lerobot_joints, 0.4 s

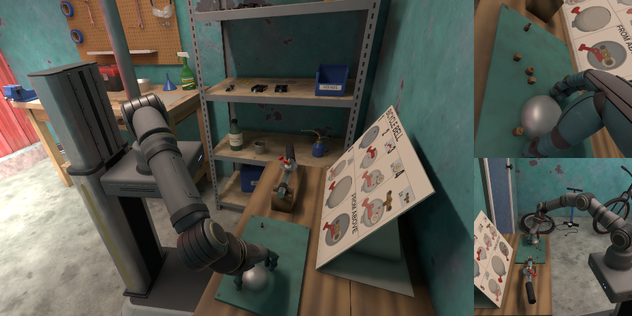R joints 59 61 8 60 32 68 -112, 436 -351 14, 0 0 -100, 74 67 0, 71, tips 12 -3 104, 20 80 105, 5 81 105. Torso joints 542. Base. Camera 479 -676 506, -16 85 -50, 99 15 -7
{"j1.pos": 58.9, "j2.pos": 61.2, "j3.pos": 8.1, "j4.pos": 59.8, "j5.pos": 32.1, "j6.pos": 67.8, "j7.pos": -111.6, "grip.pos": 88, "thumb_x.pos": 12.3, "thumb_y.pos": -2.9, "thumb_z.pos": 104.4, "index_x.pos": 20.0, "index_y.pos": 80.4, "index_z.pos": 105.5, "middle_x.pos": 5.2, "middle_y.pos": 80.8, "middle_z.pos": 105.1, "t1.pos": 541.6, "forward.pos": 0.0, "left.pos": 0.0, "turn_left.pos": 0.0}

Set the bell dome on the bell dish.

{"j1.pos": 58.9, "j2.pos": 61.2, "j3.pos": 8.1, "j4.pos": 59.8, "j5.pos": 32.1, "j6.pos": 67.7, "j7.pos": -111.6, "grip.pos": 74, "thumb_x.pos": 12.4, "thumb_y.pos": 3.7, "thumb_z.pos": 104.4, "index_x.pos": 20.0, "index_y.pos": 75.3, "index_z.pos": 105.5, "middle_x.pos": 5.2, "middle_y.pos": 74.4, "middle_z.pos": 105.1, "t1.pos": 541.6, "forward.pos": 0.3, "left.pos": 0.2, "turn_left.pos": 0.0}
